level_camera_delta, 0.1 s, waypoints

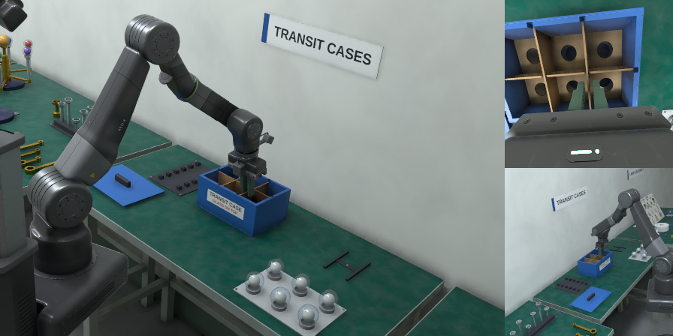R 77 825 1530, 13 98 15, 75 0 -66, 14. Base. Camera 1729, 5 44 90, 99 -11 0

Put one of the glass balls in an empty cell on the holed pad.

R504475485500500500501 B500500500
